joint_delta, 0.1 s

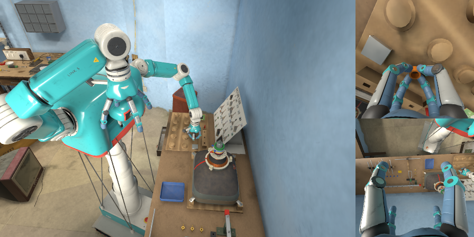R joints 133 68 -86 87 133 -114 -7, 365 -245 1418, 0 0 -100, 48 88 1, 126, tips 0 -73 123, 72 0 123, 0 72 123, -72 0 123. L joints 39 65 -81 94 -115 51 -121, 346 402 744, -1 0 -100, -97 -24 1, 16, tips 0 15 122, 14 0 122, 0 -15 122, -15 0 122. Torso joints 536. Base. Camera 706 -630 1806, -33 70 -63, 91 42 -1

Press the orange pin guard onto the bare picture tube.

L514539520558514533566485t500486491i478500487m500522487r522500487
